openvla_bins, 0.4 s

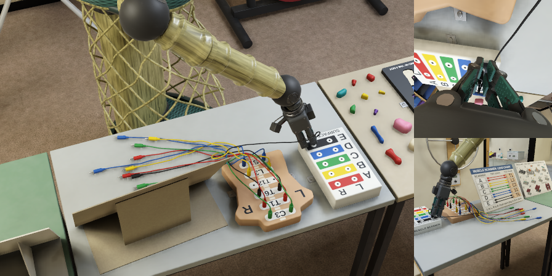R 302 3 1847, 38 58 72, -15 -73 67, 11. Camera 1464, -2 -67 -74

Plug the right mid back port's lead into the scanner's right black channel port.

128 133 133 128 128 128 0
